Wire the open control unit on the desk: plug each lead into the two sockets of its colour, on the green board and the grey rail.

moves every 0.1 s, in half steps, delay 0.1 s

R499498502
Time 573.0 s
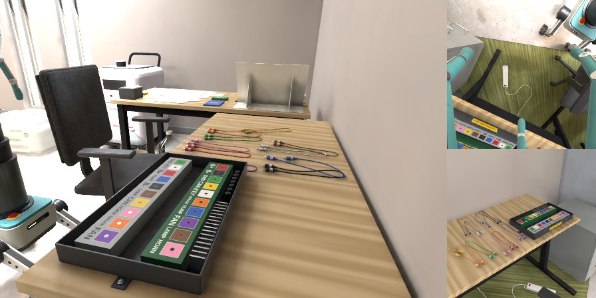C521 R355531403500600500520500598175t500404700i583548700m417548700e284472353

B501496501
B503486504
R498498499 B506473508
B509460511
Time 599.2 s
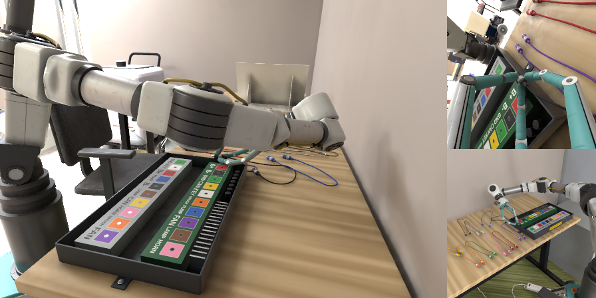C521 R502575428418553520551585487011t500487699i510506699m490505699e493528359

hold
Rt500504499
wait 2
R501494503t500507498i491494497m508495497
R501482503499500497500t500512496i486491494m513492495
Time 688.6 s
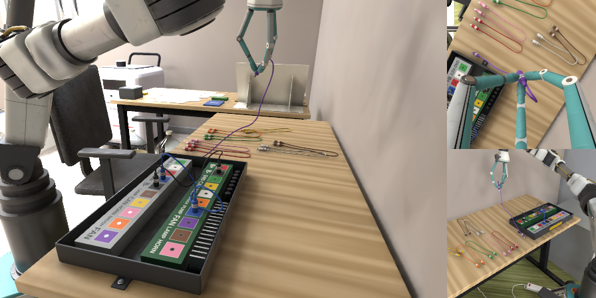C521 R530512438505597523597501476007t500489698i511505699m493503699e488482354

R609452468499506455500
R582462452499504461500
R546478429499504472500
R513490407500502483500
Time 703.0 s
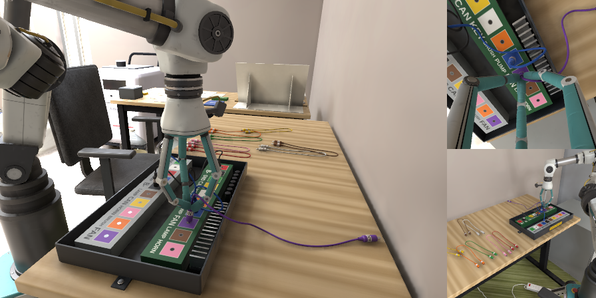C521 R487569354500600500528500404001t500492698i510504699m499501696e420477303

R499492502t500491501i506505501m488506503
R500488500
Ri502501500
hold
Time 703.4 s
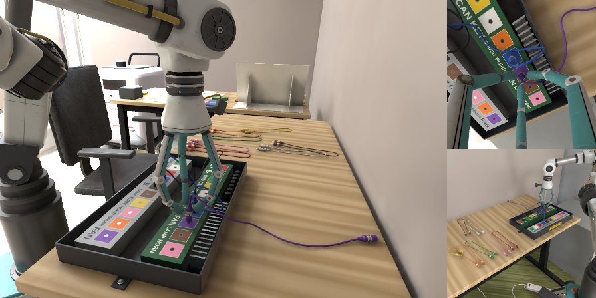C521 R487568354500600500528500404022t500482699i515509700m485508700e420476303

hold
hold
R503500510
R506500513t500503500i498498500m503499500
R506500513500500500500t500505500i496497500m505497500
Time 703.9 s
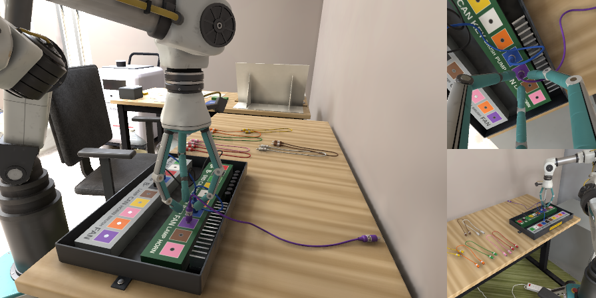C521 R487567354500600500528500404023t500482699i515509699m484509700e420476303

Rm505497500
Rt500505500i496498500m505497500
Rt500505500i496498500
Rt500503499i495497498m505497498
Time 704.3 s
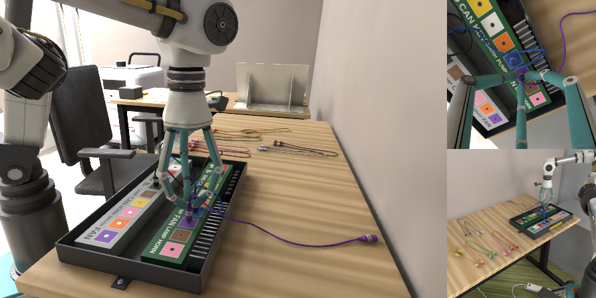C521 R488567355500600500528500404012t500487699i511506699m490506700e421476303

Rt500501500i498499500m501500500
Rt500502499i497499499m504498499
Rt500506498i493496497m508495497
Rt500510496i488493495m513492494
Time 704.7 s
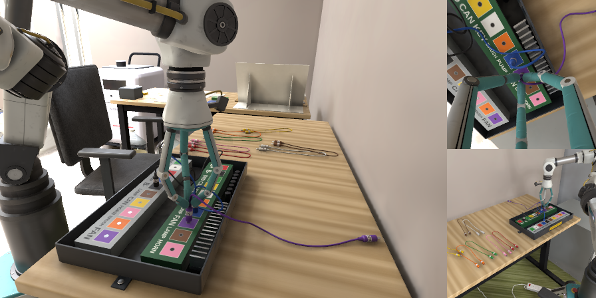C521 R488567355500600500528500404005t500491699i508504699m493504699e421476303

Rt500498501i500501501m498501500
Rt500500501i498499500m503499500
Rt500504499i493497497m508496497
R501504503i492496497m509495497
Rm508496497
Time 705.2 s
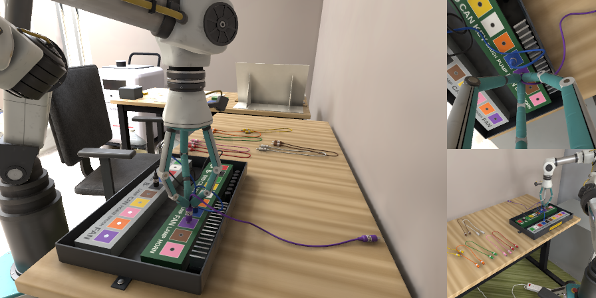C521 R488567355500600500528500404001t500493698i507503699m494503699e421476303

R499506502t500503499i495498498m506497498
R500508500
R498512499t500502499
R499514497t500503499
R499514497t500505499i493497498m508496497
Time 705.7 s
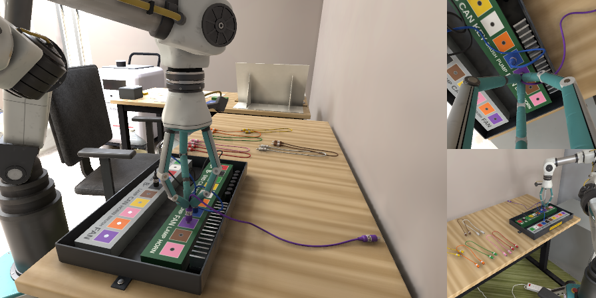C521 R487567355500600500528500404002t500492698i507503698m495503699e420476303

R500516500t500507498i490495497m510495496
R500516500t500509497i488494496m511494496
R502518501t500510496i487493495m512494495
R502518501i486493495
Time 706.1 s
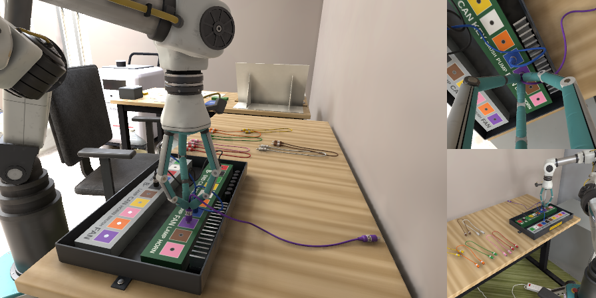C521 R487568355500600500528500404001t500492699i508504699m497501697e420476303

R501518503
R499520502t500506499i490495497m504498500
R497520501
R497522501
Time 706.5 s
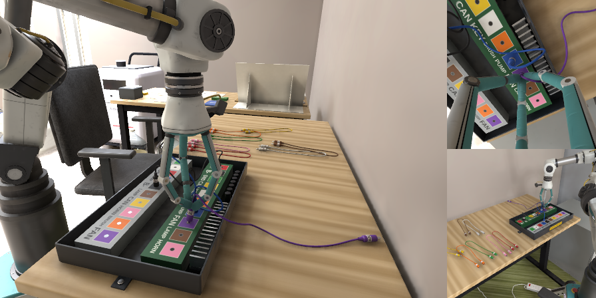C521 R488569355501600500528500404000t500492699i509504699m501500696e420476303

R498524499t500506498i490495497m502498500
R498526499
R499526502t500505498i490495497m500499502
R501526503
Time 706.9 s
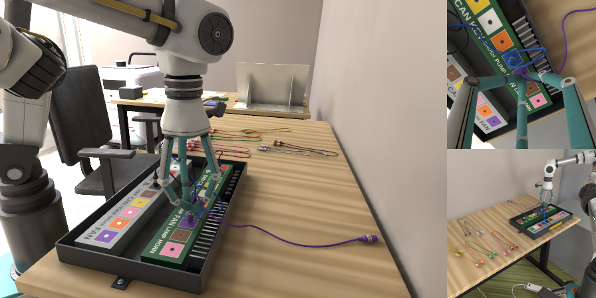C521 R487570354500600500528500404000t500492699i507506699m501501696e420476303

R502514505i495494498m500499500
R502512505t500503499i496495498m499500500
R502514505i497495499m498500501
R502514505t500502500i498495499m498501502
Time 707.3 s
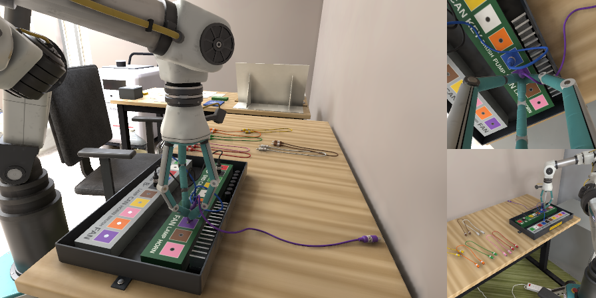C521 R487572354500600500528500404000t500491699i506508699m499501697e421477303

R504514506m499500501
R504514506
R504514506
Ri500494499m500500501
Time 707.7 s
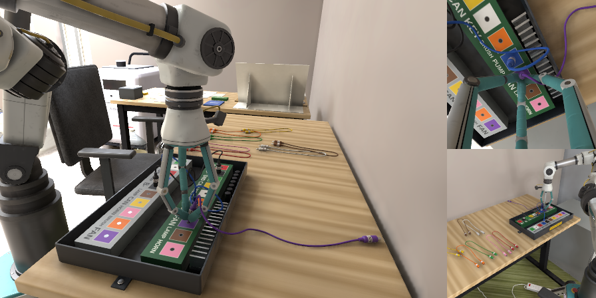C521 R487573354500600500528500404002t500490699i506508699m497502698e421477303

Rt500502499i500495499
hold
Rm500500499
Rm501499499
Rt500504499i498493499m503498499
R502504505t500501500i501495500m500501500
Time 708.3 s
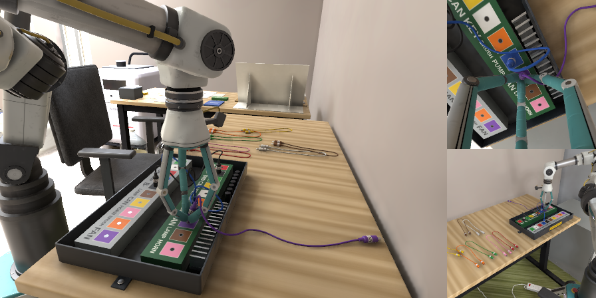C521 R487574354500600500528500404004t500490699i506509699m495502699e421477303

R501498504t500496500i506498500m494504500e478500497
R501496503t500492500i509500500m489507500
R501490503t500492501i510500501m490506501
R503472503i507500501
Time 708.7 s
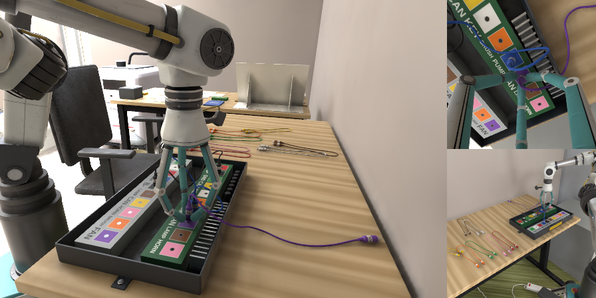C521 R487573354500600500528500404017t500484699i512508699m488507699e421478303

R505458504t500499500i502500500
R503466503
hold
R501496503
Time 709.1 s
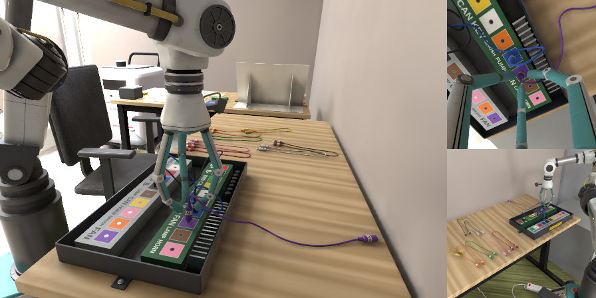C521 R487567354500600500528500404023t500482699i516508699m485509700e419476303

hold
hold
R502502507
R502502511t500502500i498499500m503498500
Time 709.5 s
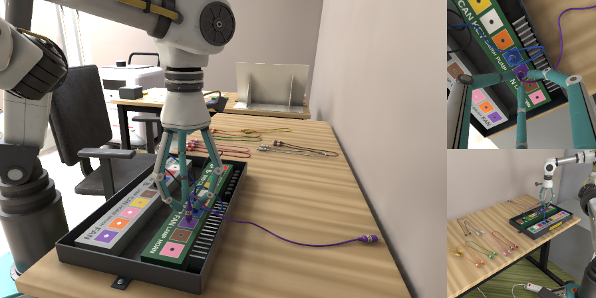C521 R487567354500600500528500404023t500482699i516508699m485509700e419476303

R502504511t500505500i496498500m504497500
Ri496498500m505497500
Rt500505500i496498500m505497500
Rt500505500i496498500
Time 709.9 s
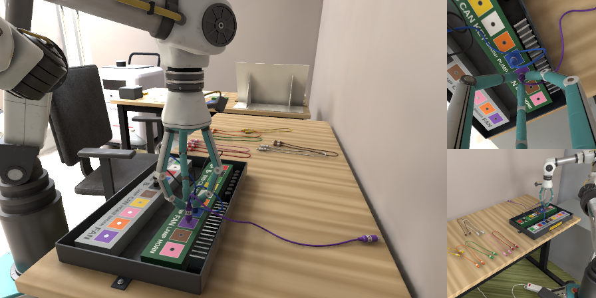C521 R487567355500600500528500404013t500487699i512506699m489506700e420477303

Rt500501500i499500500
Rt500505498i493496497m508496497
Rt500501500i498499500m501500500
Rt500505499i494497498m506497498
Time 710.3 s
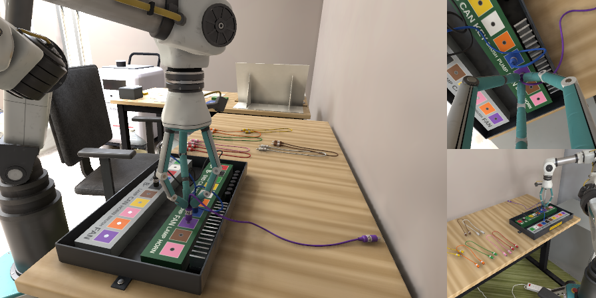C521 R487567355500600500528500404004t500491698i508504698m494503699e420477303

Rt500510497i487493495m513493495
Rt500514494i481489491m519489491
Rt500512495i484491493m515491493
Rt500509497i488493495m512493495
Rt500507498i489494496m510494496
Ri490494496
R501504503t500506498i491495497m509495496
R502506501t500505498i493495497m507496497
R503510499t500504499i494496498m506497498
R501512496m505497498
R501514498i493496498m506497498
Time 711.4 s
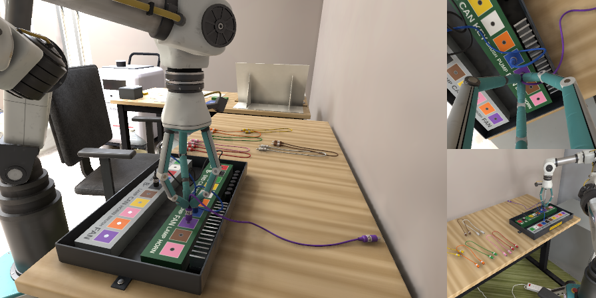C521 R487567355500600500528500404002t500493699i508504699m495503699e420477303

R503514499
R502516501
R502516501
R501518503t500504499i494497498m505498499
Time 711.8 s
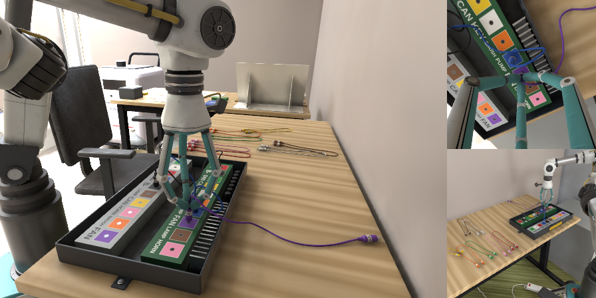C521 R487568354500600500528500404002t500492699i508504699m495502698e420477303

R501520503m504498499
R501520503
R502518501
R502520501t500506498i491495497m506497498
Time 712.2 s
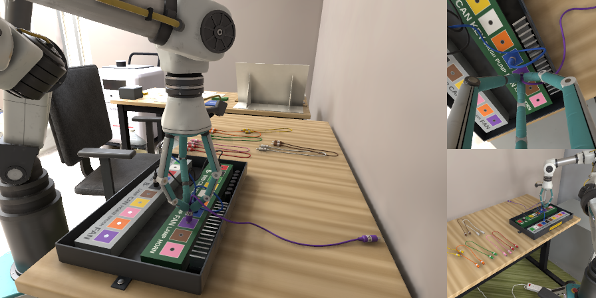C521 R487569355500600500528500404002t500492699i509505699m496502698e420477303

R502522501
R500524500
R500526500
R500528500
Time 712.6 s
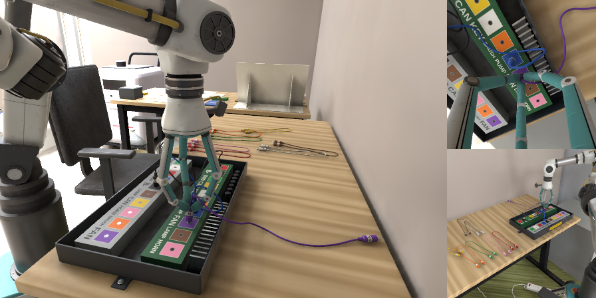C521 R488569355500600500528500404002t500492699i509504699m496502697e420477303

R500530500
R500532500
R500534500
R500536500499500502500
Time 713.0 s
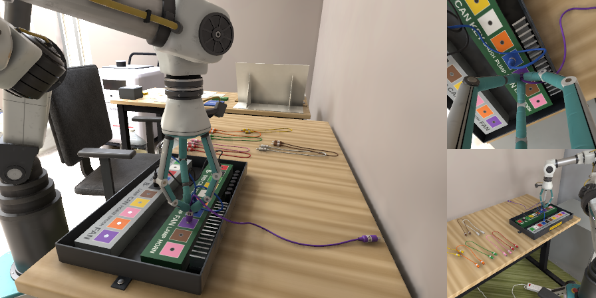C521 R487570355501600500528500404002t500492699i509504698m496502697e420477303

R500538500
R500540500
hold
R501540498
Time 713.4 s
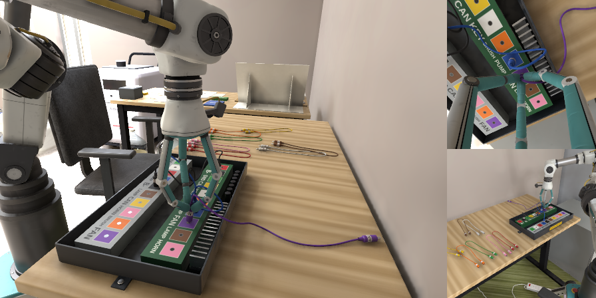C521 R487570355501600500528500404002t500492698i509504698m496502696e420477303

hold
hold
R502520501t500503499i495498499m503499500
R503504503t500501500i500500501m500500501
R503498503t500499500i501501500m499501500
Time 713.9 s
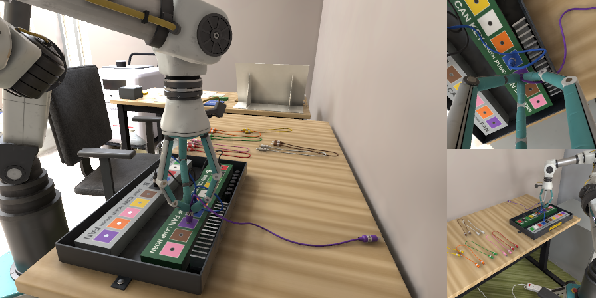C521 R488570355501600500528500404003t500491698i509504698m496501696e420477303

R501494503t500498500i502501500m499501500
R500490500t500497500i502501500m498501500
R498486499t500497500i502501500m498502500
R498488499t500497500i502501500m497502500
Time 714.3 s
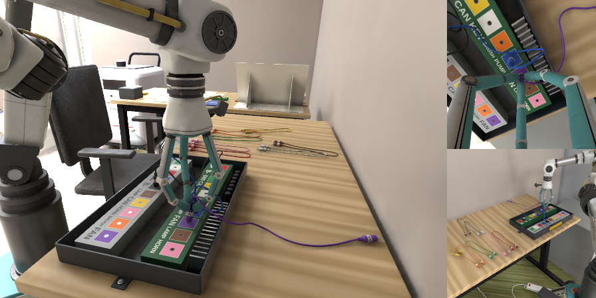C521 R488569354500600500528500404007t500489698i511506698m494503696e420477303

Rt500496501i502502501m494504502
Rt500496501i502502501m493504502
Ri502502501m494503502
Rm497502501
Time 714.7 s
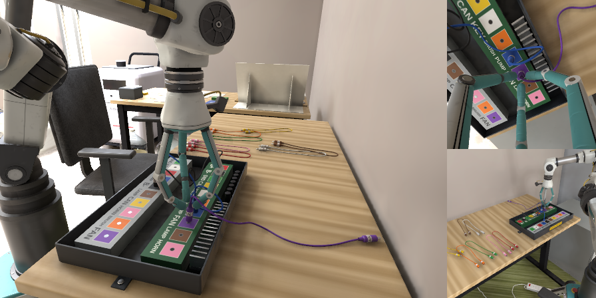C521 R487567354500600500528500404017t500484699i514508699m488506698e419476303

Rt500499500m498501501
R504504506m499501501
R507504509t500502500i498499500m501500500
Rt500505500i496498500m504498500
hold
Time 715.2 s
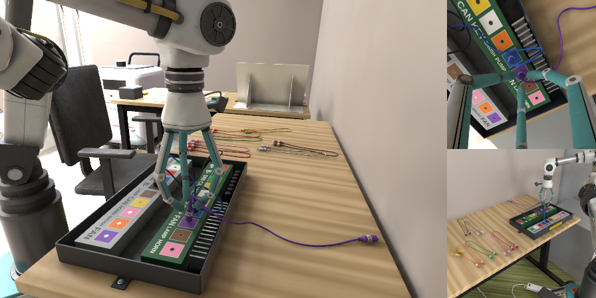C521 R488567354500600500528500404021t500483699i514508699m485508699e420476303

Rt500505500i496498500m504498500
Rt500504500i496498500m504498500
Rt500502499i497498499m503498499
Rt500507497i490494496m510494496
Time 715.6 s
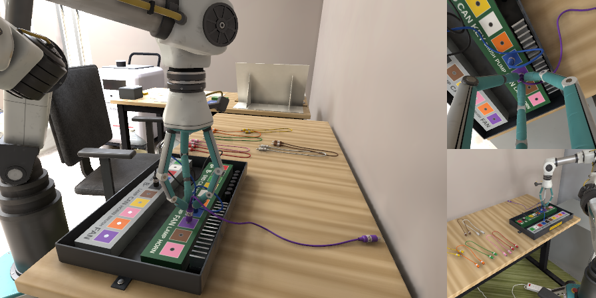C521 R488567355500600500528500404009t500490699i509506699m490506699e420476303

Rt500501500i498499500m501499500
Rt500506499i493496498m507496498
Rt500512496i485492494m514492494
Rt500515494i481489491m519489491
Rt500511496i486491494m514492494
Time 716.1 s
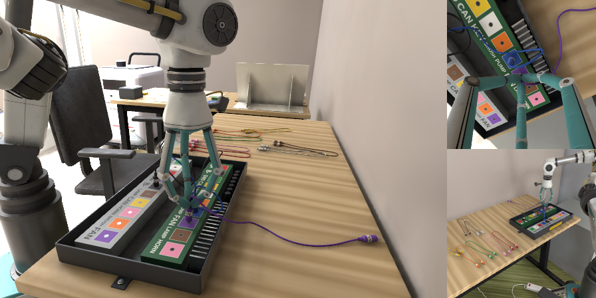C521 R488567355500600500528500404001t500493698i506504699m494503698e420476303

Rt500506498i493496497m507496497
Rt500505499m506496498
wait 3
R501506503
R499510502
R497512503t500504498i495497498m505497498
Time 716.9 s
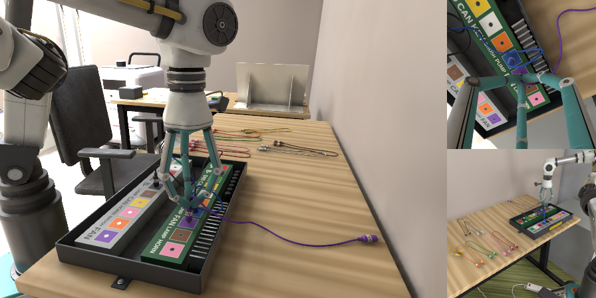C521 R488567355500600500528500404001t500493699i506504699m494504698e420476303

R495514502t500504499m504497499
R497516501
R499516502t500508497i490494496m509494496
R499516502t500511496i487492495m512493495
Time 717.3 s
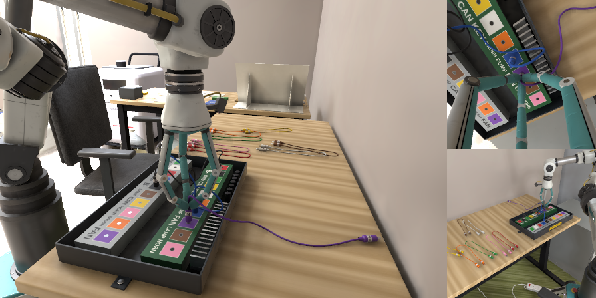C521 R487568355500600500528500404002t500492699i506504698m494504699e420476303

R501516503t500510497i489493496m511493496
R502518501t500512496i486491494m514492494
R502520501t500513495i484491493m515491493
R502522501i485491494m515491494
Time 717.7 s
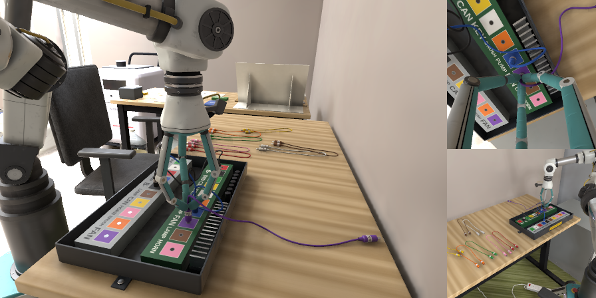C521 R487568355500600500528500404002t500492699i506503698m494504698e420476303

R501524503t500514495i483491493m516491493
R501526503t500515494i481489492m518489492
R501524503t500515494m518489492
R501524503
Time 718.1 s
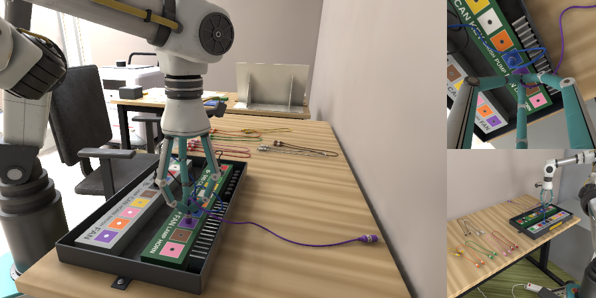C521 R487570354500600500528500404001t500493698i506504698m494504698e420477303

R501526503
R501528504
R501530504
hold
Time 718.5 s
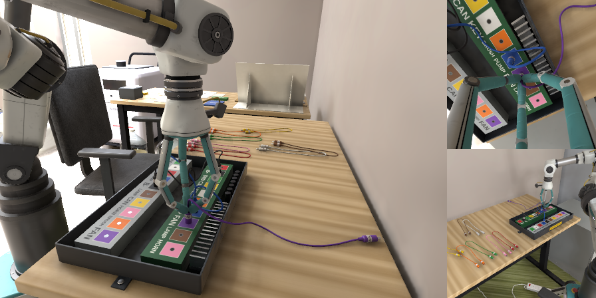C521 R487570354501600500528500404001t500493698i506505698m494504697e420477303

hold
R502532505
R502534505
hold
R502532505
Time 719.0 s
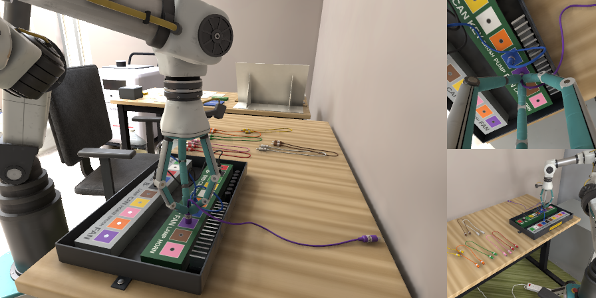C521 R487570354501600499528499404002t500493698i506505698m494505696e421477303

R501518504501500503500t500508497i487491494m512492497
R501502503t500498500i499498499m500499501
R501498503t500490502i508503501m492503503
R501494503t500489502i510504502m491504503
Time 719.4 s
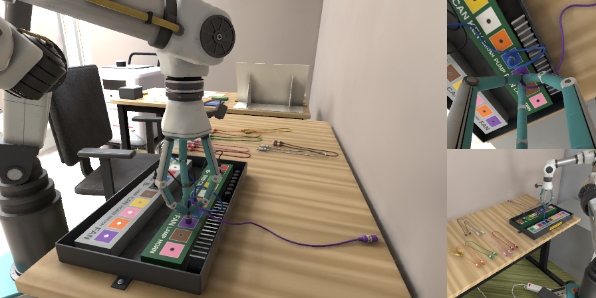C521 R487570354500600500528500404004t500491698i507505698m493505697e420477303

R501488504i509505501m491504502
R501478504t500498500i503502500m497502500
R507464505499506497500e474494495
R518450504500512494500m501500500
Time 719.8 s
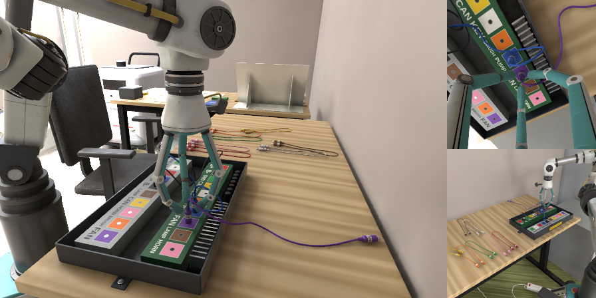C521 R487567354500600500528500404023t500482699i516509699m484509699e419476303

R539444503505526487500
R561450502507542481500
R584470502513558475500
R601492501517570470500
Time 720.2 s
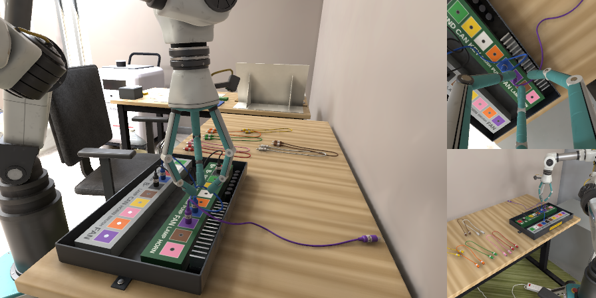C521 R496557354509600502509501400023t500482699i516509699m485509699e418475303

R612510501522576467500
R614520500526578467500
R616526500533576467500
R614528500537576466500
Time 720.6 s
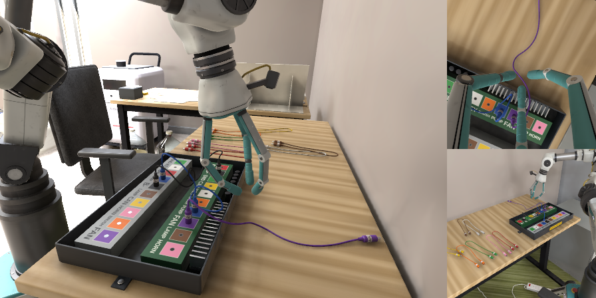C521 R517559354530595507464518408023t500482699i516509699m485509699e421476304

R616528500543574468500
R614528502547570470500
R610536500548566472500
R603542502547560474500
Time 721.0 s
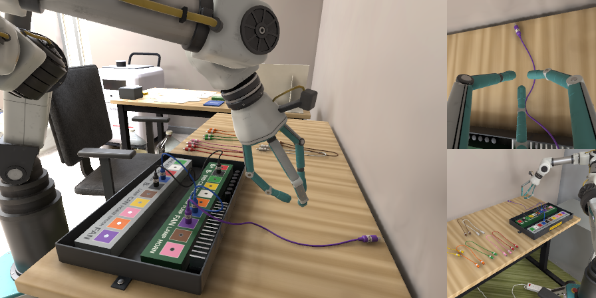C521 R539563354552584513435549442023t500482699i516509699m485509699e427481303

R588548503541548478500
R571548504536538483500
R550540503525526488500
R530530504515516493500
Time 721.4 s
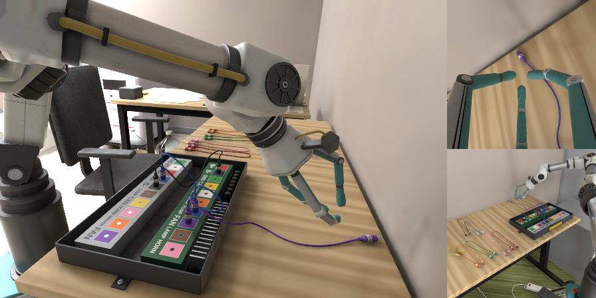C521 R555570354566573515430568477023t500482699i516509699m485509699e434488303

R516516503508508496500
R505508504
hold
hold
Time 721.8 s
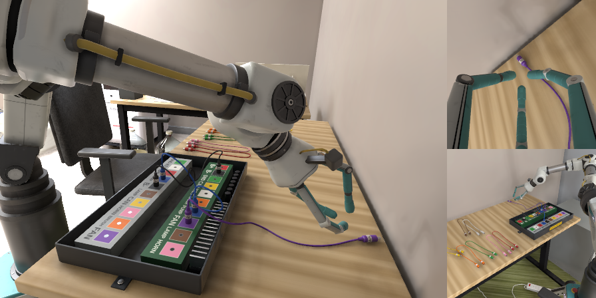C521 R558572353569571516431571484023t500482699i516509699m485509699e436490303

hold
hold
R500504506
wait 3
R508506503500498500500
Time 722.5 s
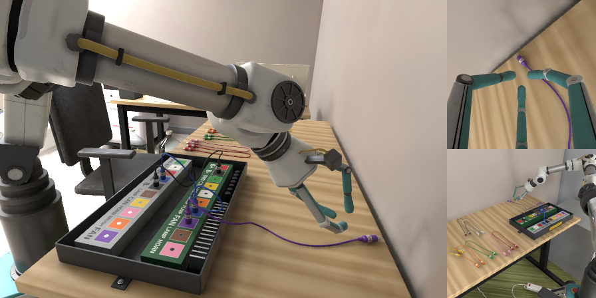C521 R558572354569571516431570484023t500482699i516509699m485509699e436490303

R518510502500496500500
R535518502500492500500
R549524500500488500500
R558532499500486500500
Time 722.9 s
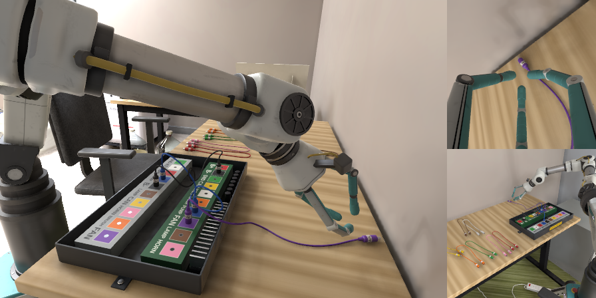C521 R562574354568571518431570482023t500482699i516509699m485509699e438492303

R559536501499486497500
R549536504499488497500
R536534506
R521524505500496500500
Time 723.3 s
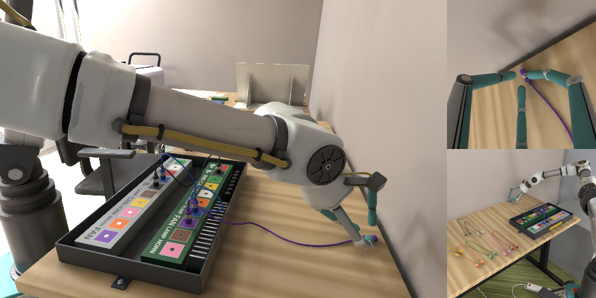C521 R572580353567571524433571476023t500482699i516509699m485509699e445502305

R511518506
R504514506
R502512507t500502500i498499500m502498500
R500510506t500505500i496498500m504497500
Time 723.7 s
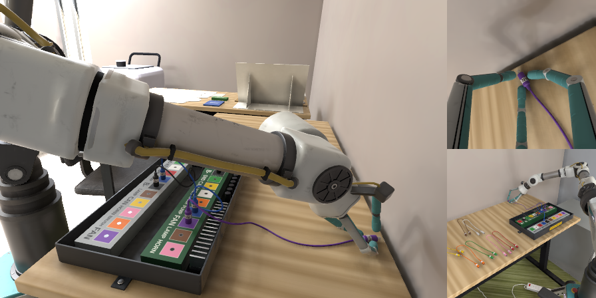C521 R574583353566571525434571476022t500482699i516509699m485509699e448505306

R500510506m504498500
Rt500504500i497499500m504499500
Rt500501500i499501500m502501500
R502500505t500504499i494499499m507498498
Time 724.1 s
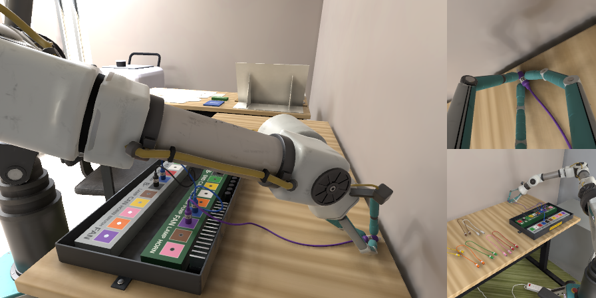C521 R574584354567571524434571476013t500488699i513505699m489505699e448505306

R502494505t500504498i494498498
R502486505t500504498i493498498m507497497
R498478506
R489468502495494502500t500501500i493498498m507498498
